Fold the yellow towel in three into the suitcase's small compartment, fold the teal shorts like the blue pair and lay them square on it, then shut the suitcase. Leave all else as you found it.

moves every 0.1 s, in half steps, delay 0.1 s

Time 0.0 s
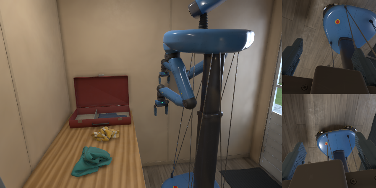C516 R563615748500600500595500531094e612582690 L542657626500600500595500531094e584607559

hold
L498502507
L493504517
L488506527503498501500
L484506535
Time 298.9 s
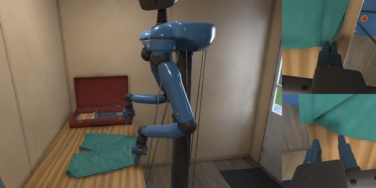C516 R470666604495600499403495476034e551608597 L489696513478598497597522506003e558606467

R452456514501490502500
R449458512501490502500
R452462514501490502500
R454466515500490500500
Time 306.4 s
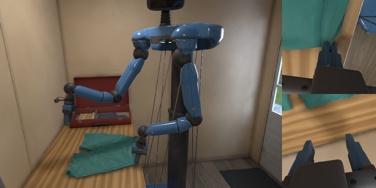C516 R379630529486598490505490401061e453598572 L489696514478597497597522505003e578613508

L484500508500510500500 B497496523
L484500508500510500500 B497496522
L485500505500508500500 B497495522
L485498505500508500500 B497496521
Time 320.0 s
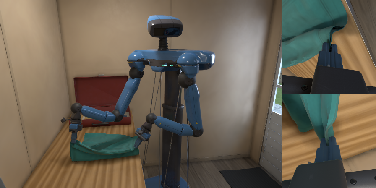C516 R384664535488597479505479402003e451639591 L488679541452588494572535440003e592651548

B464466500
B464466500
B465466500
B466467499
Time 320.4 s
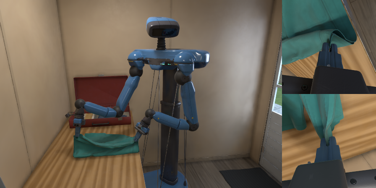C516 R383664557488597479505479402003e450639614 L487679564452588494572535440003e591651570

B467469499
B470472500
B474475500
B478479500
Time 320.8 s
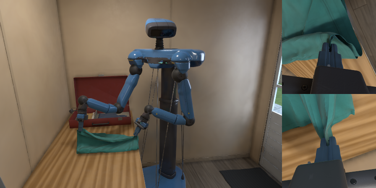C516 R382664577488597478505479402003e449639633 L486679583452588494572535440003e590651589

B483483500
B488488500
B494494500
hold
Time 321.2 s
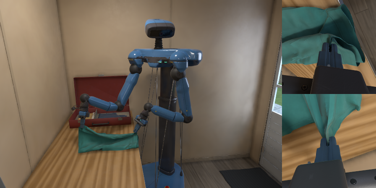C516 R381664587488597478505479402003e449639641 L485679593452588494572535440003e590651597

hold
hold
hold
hold
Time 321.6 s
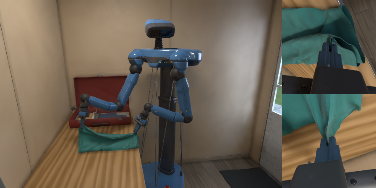C516 R382664586488597479505479402003e449639640 L485679592452588494572535440003e590651597

hold
hold
hold
hold
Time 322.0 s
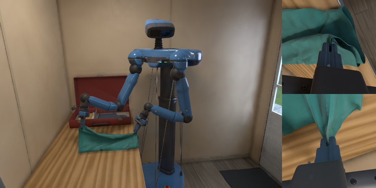C516 R381664586488597479505479402003e449639640 L485679593452588494572535440003e590651597

R500504506497500499500 L501502502498504501500
R501510515 L502504506496508499500
R499516523495502497500 L501508508493514498500
R499522530492502494500 L501512510491518499500
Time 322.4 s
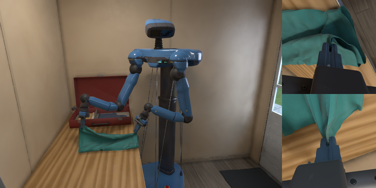C516 R382666588489597477505478403003e450641643 L485680593452588494569534436003e590650597

R498526532492502494500 L501514510489520499500
R497530535492502494500 L503514510487522498500
R499530536490500495500 L503514510487522498500
R499532536490502495500 L503516510489524497500
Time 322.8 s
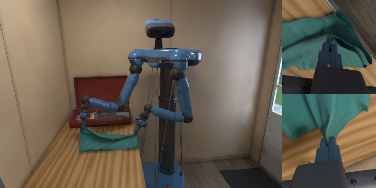C516 R381672596493595471502471404003e452643649 L485683596452588494559526423003e591650596

R499532534492502494500 L503516510489524497500
R499532534491502492500 L503516510489522497500
R499534534489502493500 L502516508487522498500
R498534532489502491500 L502516506487524500500
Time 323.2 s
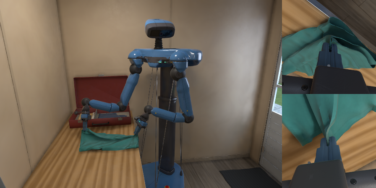C516 R381680603497593464499464407003e454645654 L486687598453588494544518412003e592650595

R500534532491504490500 L502518506489524499500
R499534530489504491500 L502516506489522497500
R499534528489504493500 L502516506489520497500
R500530525491504492500 L501514504489518499500
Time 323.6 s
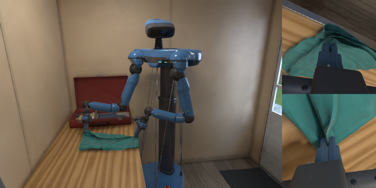C516 R380688610503590456494457410003e455646658 L486691599453588494528509404003e593650594

R500522519494502494500 L501510502491514499500
R499514511 L501508502496510499500
R500508506497500499500
R501502502 L503502501500502500500
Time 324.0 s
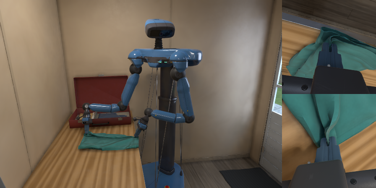C516 R380692614506588453491453412003e455646660 L486693599452588494519504402003e593650594

hold
L500500500
hold
R500498500500500500530 L500500500500500500529
hold
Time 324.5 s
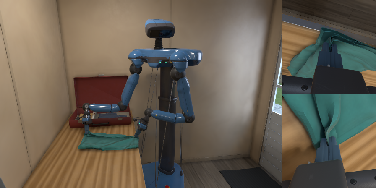C516 R380693614506588452491453412003e455646660 L486693599452588495519504402003e594650594

R500500500
hold
hold
hold
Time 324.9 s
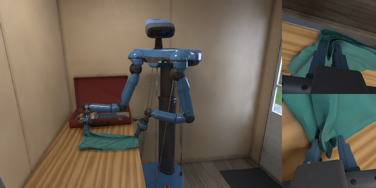C516 R380692614506588452491453412033e455646660 L486693599452588495518504402031e594650594

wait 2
R501500502
R501500508504500501500 L500498506499500496500
R499500515508500499500 L501496515500500494500
R497498522511500501500 L499494517500500494500
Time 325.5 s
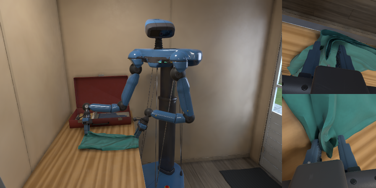C516 R380692615506589454491455411033e454646660 L486693600454589494519503402032e592650594

R496494527513502502500 L498488513501498491500
R499484528516506503500 L494474508503496491500
R500470525516512505500 L489460504504494492500
R502456518516516505500 L485452499503490495500
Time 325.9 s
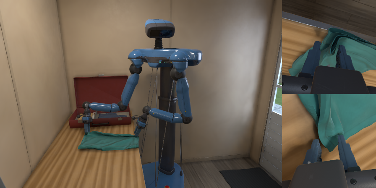C516 R380690621503593464489464407033e456646660 L485689603459591495521504402032e586651594

R504446511513516508500 L483450493501488496500
R506442504510516511500 L480454490499484498500
R508442499506516513500 L479458486497482499500
R511442494504518513500 L479458480497480499500
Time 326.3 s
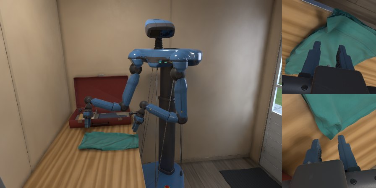C516 R381678623491596473479471406033e459648659 L481678601462592491531503405032e576653596

R513442489505518515500 L475458476497480499500
R515440482505516515500 L474460473496480499500
R518440477504516513500 L473464469497480499500
R518442473504514513500 L472468467497482499500
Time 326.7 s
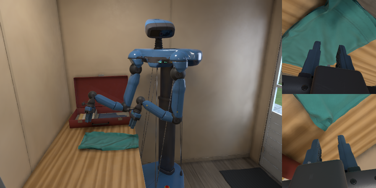C516 R384664620477595478470472409033e462648657 L476669596465592483546501411032e565653597

R518446471504514513500 L474470466497484499500
R518452471504512511500 L477476470497486499500
R517460474502510508500 L481482475497488499500
R512470479502508506500 L485486480498492501500
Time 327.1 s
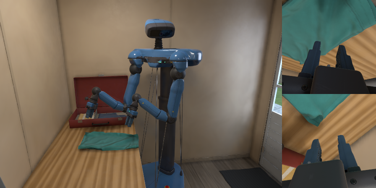C516 R388653614466593484463471411033e463648653 L470663589468592478556499417032e556652598

R510478484501504504500 L489490485498494501500
R506488492501502502500 L496494493
hold
R500500500
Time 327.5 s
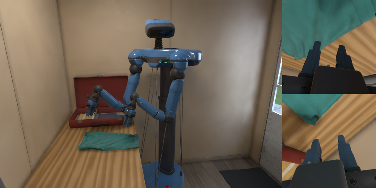C516 R390649611463592486461471413033e462648651 L468662586469592476559498419032e553651597

L500500500
R502500499500500500525 L500500500500498500526
R503502497 L501500496502496499500
R506502492 L499500490503492501500
R510502486499500498500 L498500482503488503500
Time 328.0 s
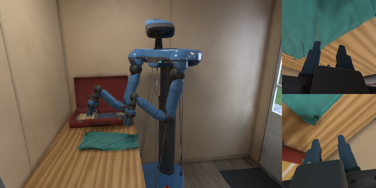C516 R390649611463592486461471413033e463648651 L468662585470592476561499421032e553651597

R513504481499502496500 L501500477505484503500
R514506479497504497500 L501500472506478504500
R517508474497504497500 L500500466506474504500
R522508470499504496500 L500500462508472504500
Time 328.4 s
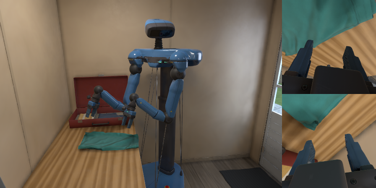C516 R393651606465592485459471414058e464648650 L468662579471592475572504430058e552651596

R523508467499504496500 L501500458508468506500
R524508465498504494500 L500502456508466506500
R524508465498504494500 L500500456510468505500
R523508467496504495500 L500500456510468505500
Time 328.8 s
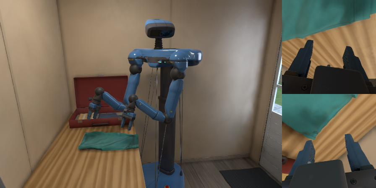C516 R398653599468594486455472415058e465647647 L468662570473593475586511450058e550651594

R523510467496504495500 L498500456508466506500
R524510465498504494500 L499500458508466506500
R524508465498504494500 L500500456508466504500
R525508467496504495500 L500500456508466504500
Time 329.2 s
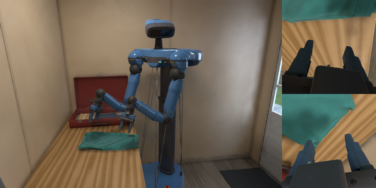C516 R403655591471595485451472418058e466647645 L468662560476594475595518475058e547650591

R524508465496502495500 L500500456508468506500
R524510465498504494500 L500500456508468506500
R525508467498504494500 L498500456508466506500
R525508467499504496500 L499500458508466506500
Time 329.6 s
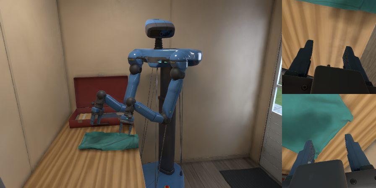C516 R409657583474595484447472420058e467646642 L468662550479595475597522502058e544649587

R524508465497504497500 L501500458508468506500
R524508465496504495500 L500500456510468505500
R522508465498504494500 L498502456510466505500
R524510465498504494500 L498500456508466506500
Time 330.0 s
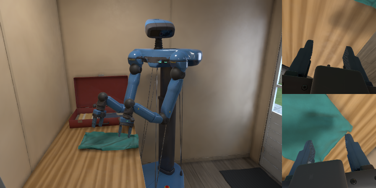C516 R414659575477596483444473422058e467646639 L468663540481596477593525529058e541647583

R524510465496504495500 L501500458508468506500
R523508467496504495500 L501500458508468506500
R523508467498504494500 L500500460508468506500
R522508470498504494500 L498500463508470504500
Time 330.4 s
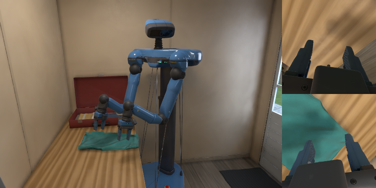C516 R419661567480596482440474424058e468645636 L468663531483596479581526553058e538645578

R520506472 L499500465508474504500
R516504478497502497500 L499498471506478504500
R513504481 L501500477503482503500
R510502486499502498500 L501500483503486501500
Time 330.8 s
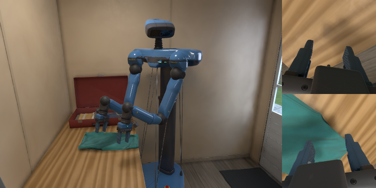C516 R423663562483597481438474426058e469644633 L467663523484597481568525569058e536643574

R508502491 L500498487503490501500
hold
R501500497 L500500500500498500500
hold
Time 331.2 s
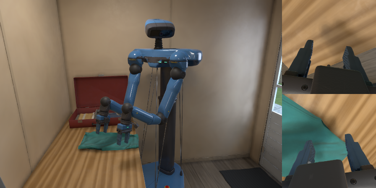C516 R425663560483597481437475427058e469644633 L467663521484597481564525573058e535643573

hold
hold
hold
B501501497
B503504489
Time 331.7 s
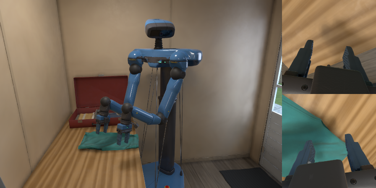C516 R424663560483597481437475427058e469644633 L467663521484597481564525573058e535643573

B506507477
R500500500 B510511465
B514515455
B517518446
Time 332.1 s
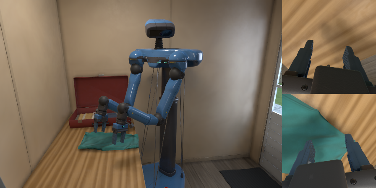C516 R417663566481597483430475434058e468644634 L455663524482597483571525566058e528643568

B519520439
B521521432
B522522428
B523523426
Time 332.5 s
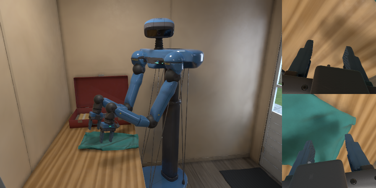C516 R403663580478597487417475449058e468644636 L432663531479597487583525550058e512643559

B523523425
B523523426
B521522430
B520520436
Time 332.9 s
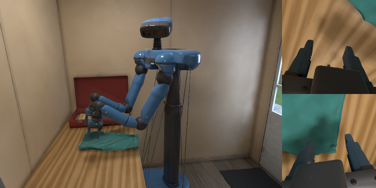C516 R392663599476597493408475470058e468644639 L409663544477597492592524530058e494643554

B517518443
B515515451
B511512460
B508509472
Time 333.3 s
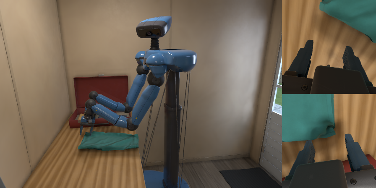C516 R387663614475597496404475484058e468644641 L395663557476597496596524515058e480643553

B504505484
hold
hold
hold
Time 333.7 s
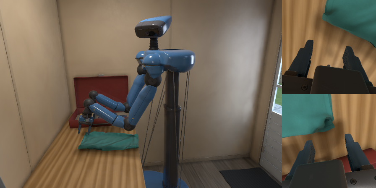C516 R387663616475597497404475487058e468644641 L393663559476597496596524513058e478643553

hold
hold
R495508497501500496504 L493508504501500496504
R493518498501502491500 L489516510502502493500
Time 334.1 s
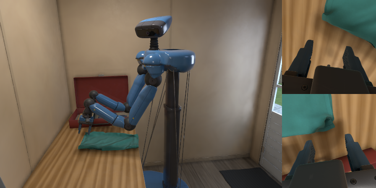C516 R386664616476597497404476487058e467643641 L392664560477597497596523513058e477642553

R487530500500504487500 L480526517501504489500
R485540499501504485500 L475536521501504485500
R484546497503504482500 L475542521503504484500
R486548496500504481500 L477544518503504484500
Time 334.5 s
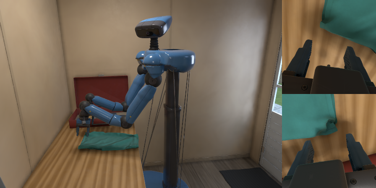C516 R383672616488599499401488490062e462640640 L387672564487599499599513510062e470638554

R490548495501504483500 L480546517501504483500
R492546496501504485500 L484546516501504483500
R492546496501504485500 L487548513501502485500
R493548498501502485500 L489550512502502487500
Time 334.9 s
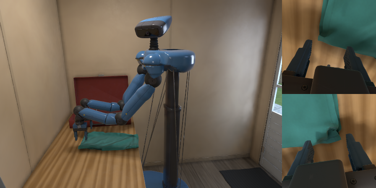C516 R381683615501600500400501493062e456636639 L384683567501600500600499508062e462632556

R497548497502502487500 L491550511502502487500
R497544497503502489500 L494548508502502487500
R497534499501500491500 L497538505503502491500
R500524500500500494500 L499526503502500493500
